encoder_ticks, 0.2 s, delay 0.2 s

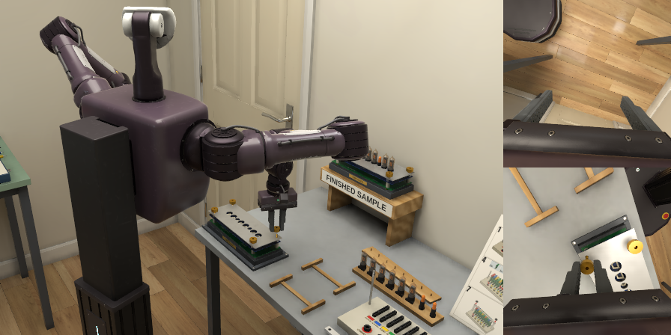R joints 92 38 -111 113 -71 -6 111, 399 -137 903, 0 0 -100, -80 60 0, 20. L joints -12 127 -28 110 -40 21 115, 344 509 966, 0 0 -100, 0 100 0, 110. Torso joints 777. Base. Camera -716 -944 1741, 70 57 -42, 63 -77 1
3100,2483,782,3338,1239,1979,3306,20,1916,3492,1730,3305,1595,2289,3352,110,777,0,0,2048

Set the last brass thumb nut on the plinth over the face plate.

3095,2494,777,3343,1244,1971,3299,11,1915,3491,1731,3304,1595,2290,3352,110,777,0,0,2048
